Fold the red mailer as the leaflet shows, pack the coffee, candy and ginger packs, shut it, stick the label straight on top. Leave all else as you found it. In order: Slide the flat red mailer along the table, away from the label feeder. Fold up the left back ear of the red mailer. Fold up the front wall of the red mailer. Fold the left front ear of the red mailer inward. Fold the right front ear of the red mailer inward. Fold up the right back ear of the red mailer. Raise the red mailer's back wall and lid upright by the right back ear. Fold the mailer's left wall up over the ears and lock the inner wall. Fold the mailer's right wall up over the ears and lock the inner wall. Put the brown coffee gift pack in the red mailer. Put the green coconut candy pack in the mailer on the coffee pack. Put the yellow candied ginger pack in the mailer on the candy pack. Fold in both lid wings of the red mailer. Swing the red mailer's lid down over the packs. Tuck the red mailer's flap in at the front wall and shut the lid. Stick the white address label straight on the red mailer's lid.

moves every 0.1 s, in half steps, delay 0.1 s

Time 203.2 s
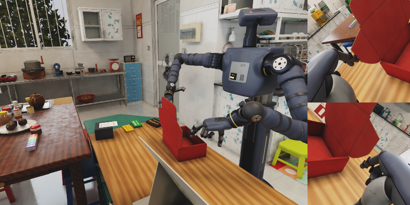C517 R522607544501593462451468419065t515492624i515601625m507544574r491540566l479539560e554526644 L555594432474594521591531473096t515512623i524394624m506393625r490460566l479461560e659588427

L499500503498500501500
hold
hold
hold
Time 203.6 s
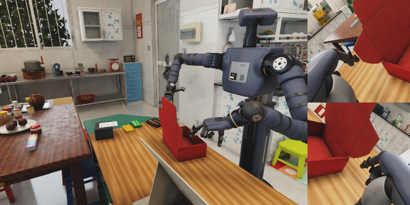C517 R522607544501593462451468419065t515492624i515601625m507544574r491540566l479539560e554526644 L554594431474594520591531474096t515512623i524394624m506393625r490460566l479461560e659588427

hold
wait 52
R501498497497500499500
R502498495497496497500
R507500495499494496500
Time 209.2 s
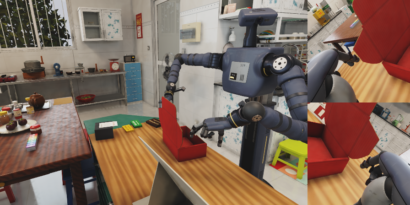C517 R522607543502592461451467419065t515492624i515601625m507544574r491540566l479539560e554527644 L554594431474594520591531474096t515512623i524394624m506393625r490460566l479461560e659588427

R507500495501494496500
R508502497502494493500e503514503 Le502500499
R503506503504494492500e508522505
R498510513508496493500e511522507
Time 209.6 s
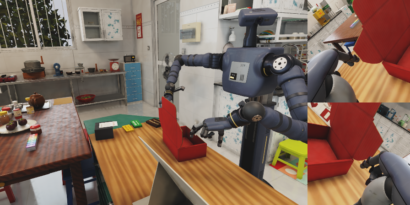C517 R524607543508592462453470417065t515492624i515601625m507544574r491540566l479539560e554529645 L554594431474594520591531474096t515512623i524394624m506393625r490460566l479461560e659588427

R492512520512500493500e511518507
R485518529517504494500e511518507
R476520539519510495500e514518508
R466520547523514498500e514516510
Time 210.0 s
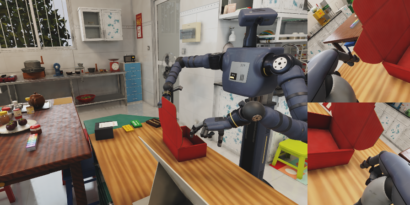C517 R521611548512595472451481415065t515492624i515601625m507544574r491540566l479539560e556533646 L554594431474594520591531474096t515512623i524394624m506393625r490460566l479461560e659587427

R459520551523520500500e511512507
R452516556525524504500e511510507
R449510559524526506500e514508510
R451506558520526508500e514506510
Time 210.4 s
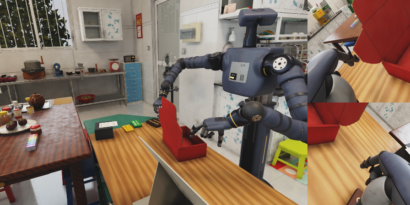C517 R512615560508599487439495421065t515492624i515601625m507544574r491540566l479539560e559536648 L554594431474594520591531474096t515512623i524394624m506393625r490460566l479461560e659588427

R455502553515524507500e511506507
R463500543514522508500
R472498534511516507500
R480496522507510506500
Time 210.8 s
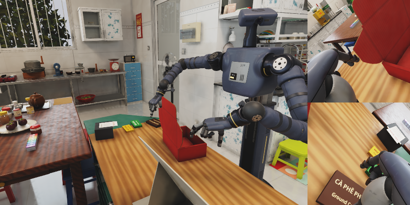C517 R503615571502600498426500433065t515492624i515601625m507544574r491540566l479539560e562537650 L554594431474594520591531474096t515512623i524394624m506393625r490460566l479461560e659588427

R491498510503506503500
R499500503
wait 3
Rm500500501
Rt500499500i502501500m499500507
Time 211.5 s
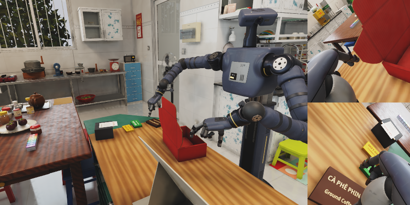C517 R501615573500600500424500435065t515492624i515601625m507544574r491540566l479539560e562537650 L554594431474594520591531474096t515512623i524394624m506393625r490460566l479461560e659588427

Rt500498499i505503499m498505525
Rt500496499i507504499m498529544
Ri506504499m501552542
Ri501502499m504557527
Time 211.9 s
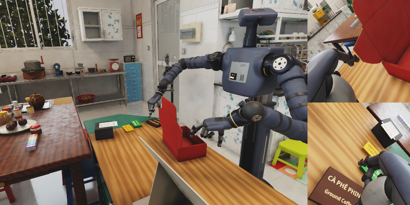C517 R501615573500600500424500435074t515490623i523603625m506555609r491540566l479539560e562537650 L554594431474594520591531474096t515512623i524394624m506393625r490460566l479461560e659588427

Rm500538508
Rm500518500
hold
hold
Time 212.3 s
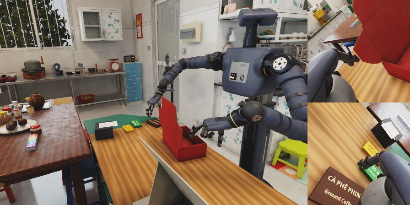C517 R501615573500600500424500435096t515488623i523602626m507605625r491540566l479539560e562537650 L554594431474594520591531474096t515512623i524394624m506393625r490460566l479461560e659588427

hold
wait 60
R501534502i501503499m500499500
R503566503t500501500m500498500
R503574503
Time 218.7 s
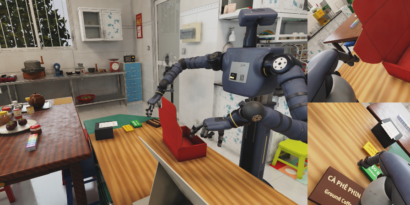C517 R501617574500600500424500435096t515488623i523602626m506606625r491540566l479539560e561538650 L554594431474594520591531474096t515512623i524394624m506393625r490460566l479461560e659588427

R501562502t500502500i500502499m500498500
R502544499
R503530501
R500516500i500503499
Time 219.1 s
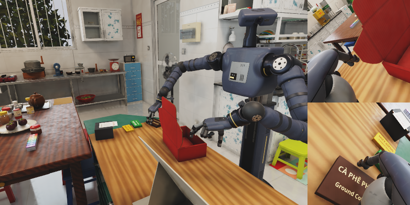C517 R501631574500600500424500435096t515490623i524600626m506604625r491540566l479539560e560543647 L554594431474594520591531474096t515512623i524394624m506393625r490460566l479461560e659588427

hold
Rt500500501i500504499
Rt500502501i500501499m500497500
hold
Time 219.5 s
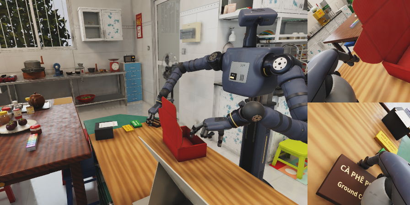C517 R501633574500600500424500435096t515490623i523601626m506604625r491540566l479539560e559544647 L554594431474594520591531474096t515512623i524394624m506393625r490460566l479461560e659588427

Rt500505501i500498500m500495501
Rt500505501m500498500
Rt500509502i500497501m500496501r499500498l500500499
Rt500501500i500499500m500499500r499500500l501500500
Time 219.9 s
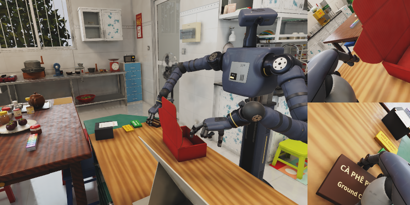C517 R501633574500600500424500435090t515495625i523600625m506599625r491540566l479539560e559544647 L554594431474594520591531474096t515512623i524394624m506393625r490460566l479461560e659588427

Rt500505500i500497500m500497500r500500499l500500499
Rt500508501i500496501m500496500r500500497l501500497
Rt500510501i500495501m500495500
Rt500510501i500494501m500494500r500500497
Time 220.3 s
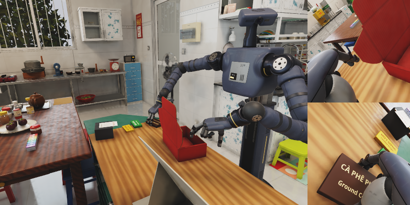C517 R501633574500600500424500435083t515499625i523598626m506597625r490540565l479539558e559544647 L554594431474594520591531474096t515512623i524394624m506393625r490460566l479461560e659588427

Rr500500497l501500498
Rl500500498
Rr500500497l500500498
Rr500501497l500500498
hold
